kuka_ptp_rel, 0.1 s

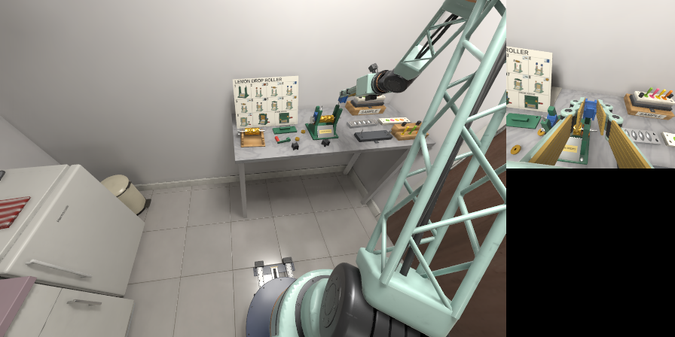R joints 34 40 103 -69 -29 44, 941 -427 262, 80 0 -60, 0 -100 0, 29. Torso joints 166. Base. Camera 57 201 741, 64 -8 -76, -12 -99 0

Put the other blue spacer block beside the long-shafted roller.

PTP_REL {A1 0.00, A2 0.15, A3 0.01, A4 0.25, A5 -0.06, A6 -0.29}
GRIP(18.5)
